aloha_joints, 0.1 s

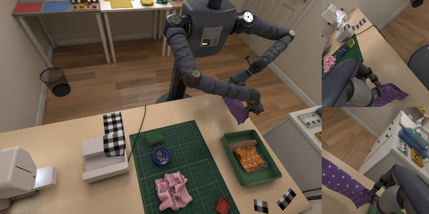R joints 76 3 -91 69 94 -50 -29, 520 153 911, 0 0 -100, 3 100 0, 0, tips 16 40 123, 17 54 124, 7 45 63, -11 43 56, -22 42 51. L joints 58 72 -84 135 87 -48 -36, 306 160 912, 1 0 -100, 3 100 0, 0, tips 16 -41 123, 19 -53 124, 7 -45 63, -10 -43 56, -22 -42 51. Torso joints 729. Base. Camera 874 -573 1677, -54 23 -81, 28 96 8
[1.021, 1.248, -1.460, 2.357, 1.512, -0.844, -0.628, 0.00, 0.016, -0.041, 0.123, 0.019, -0.053, 0.124, 0.007, -0.045, 0.063, -0.010, -0.043, 0.056, -0.022, -0.042, 0.051, 1.320, 0.060, -1.585, 1.203, 1.643, -0.869, -0.508, 0.00, 0.016, 0.040, 0.123, 0.017, 0.054, 0.124, 0.007, 0.045, 0.063, -0.011, 0.043, 0.056, -0.022, 0.042, 0.051, 0.729, 0.000, 0.000, 0.000]

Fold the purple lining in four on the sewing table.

[1.017, 1.241, -1.462, 2.353, 1.504, -0.841, -0.624, 0.00, 0.018, -0.057, 0.116, 0.020, -0.039, 0.117, 0.007, -0.045, 0.063, -0.011, -0.043, 0.056, -0.021, -0.041, 0.052, 1.316, 0.061, -1.586, 1.204, 1.640, -0.867, -0.508, 0.00, 0.017, 0.057, 0.116, 0.019, 0.039, 0.117, 0.007, 0.044, 0.063, -0.010, 0.044, 0.055, -0.021, 0.041, 0.051, 0.729, 0.000, 0.000, 0.000]
